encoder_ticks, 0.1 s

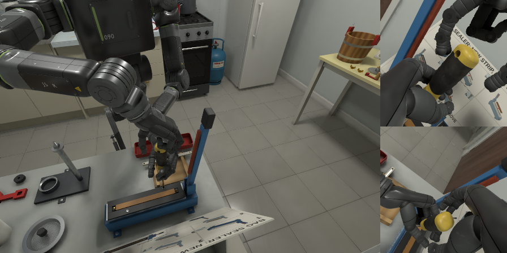R joints 89 26 -94 75 99 -63 -29, 539 -76 267, -1 -23 -97, 26 94 -22, 57, tips 14 11 124, 24 83 125, 6 83 125, -10 41 63, -22 40 57. L joints 22 -2 -49 78 123 38 -22, 558 -102 190, 65 -74 -17, -76 -66 0, 8, tips 15 -35 125, 23 -59 126, 6 -58 125, -10 -40 66, -21 -39 59. Torso joints 389. Base. Camera 877 -176 659, -63 38 -68, 52 85 -1
3061,2340,984,2899,3174,1328,1715,57,14,11,124,24,83,125,6,83,125,-10,41,63,-22,40,57,2296,2028,1493,2932,3446,2480,1795,8,15,-35,125,23,-59,126,6,-58,125,-10,-40,66,-21,-39,59,389,0,0,2048

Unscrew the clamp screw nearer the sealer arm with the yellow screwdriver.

3094,2366,928,3002,3019,1393,2126,57,14,11,124,24,83,125,7,83,125,-10,41,64,-22,40,58,2295,2027,1493,2923,3435,2476,1807,8,15,-35,124,23,-58,126,6,-58,125,-10,-40,66,-21,-39,60,393,0,0,2048
